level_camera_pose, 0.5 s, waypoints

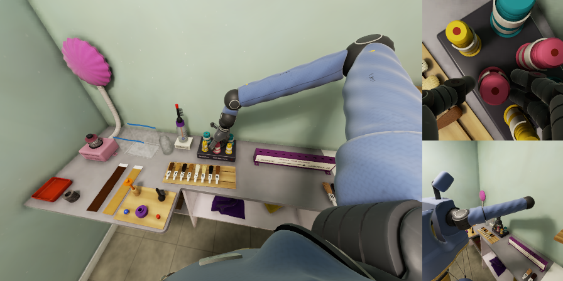R 35 652 617, -18 96 20, 69 -2 72, 48, tips 0 -36 176, 15 35 178, -15 35 178. Head -19 44. Camera 755, 0 70 71, 100 0 0
R509663404482596520569498572048t500500500i500500500m500500500 E500500

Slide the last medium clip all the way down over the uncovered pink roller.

R509645402482596519569498572049t500499501i500501500m500501500
